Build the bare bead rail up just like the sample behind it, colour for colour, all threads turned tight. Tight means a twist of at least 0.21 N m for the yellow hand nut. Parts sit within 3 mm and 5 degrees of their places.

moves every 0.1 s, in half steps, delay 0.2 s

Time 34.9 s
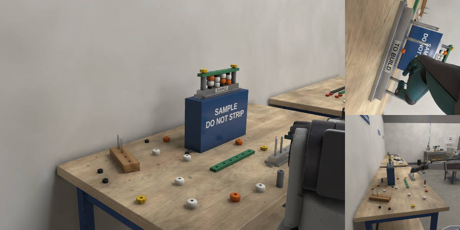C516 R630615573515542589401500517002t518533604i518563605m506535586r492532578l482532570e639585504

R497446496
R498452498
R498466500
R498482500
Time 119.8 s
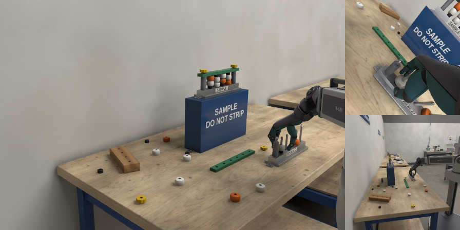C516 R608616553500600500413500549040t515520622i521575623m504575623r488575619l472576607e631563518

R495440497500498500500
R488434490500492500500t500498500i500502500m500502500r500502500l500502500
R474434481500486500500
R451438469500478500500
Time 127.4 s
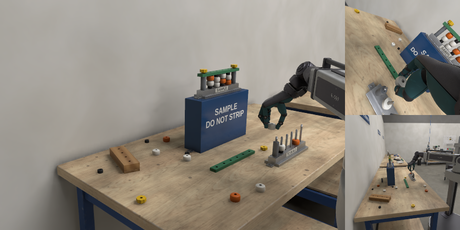C516 R599594553499600500407499538026t515524622i521564623m505567622r488560619l472562608e625546521

R551508529502512498500t502509498
R528514517502508498500
R509510506500504498500
hold
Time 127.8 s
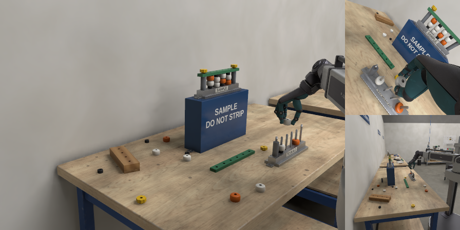C516 R614593562499600500412499547026t515524622i521564623m504567622r488560619l472562608e638545527

hold
hold
hold
R496498501
R496498499
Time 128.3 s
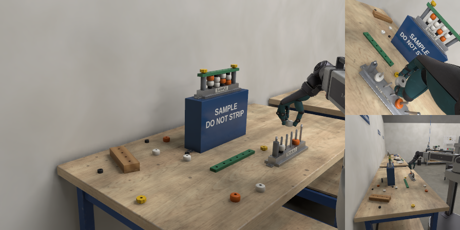C516 R616595563500600500413500549026t515524622i521564623m504567622r488560619l472562608e639546528

R496498499
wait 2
R494516489
R490532482
R491530485
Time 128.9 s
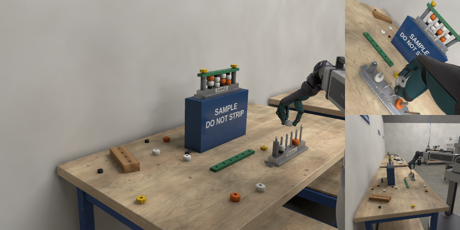C516 R616595563500600500413500549026t515524622i521564623m504567622r488560619l472562608e638546528

R495522495
R497516505
R496514509
R497512505
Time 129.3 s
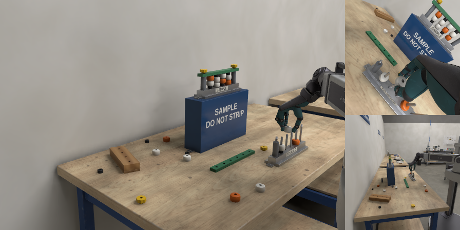C516 R615601560500600500413500549026t515524622i521564623m504567622r488560619l472562608e637551525

R498508498t503509498
hold
hold
hold
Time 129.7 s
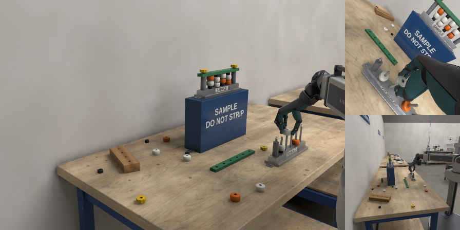C516 R615604561500600500413500549026t515524622i521564623m504567622r488560619l472562608e637553526

R498512500
R498526500
R498540500
R498548500
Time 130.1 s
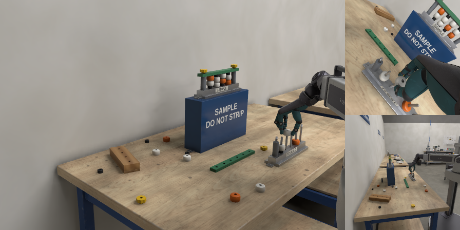C516 R615604561500600500413500549026t516524622i521564623m504567622r488560619l472562608e637554526

R498546500
R498538500t501507498i499495499
R498528498t500502500i500498500
R498518500t500499500i500501500
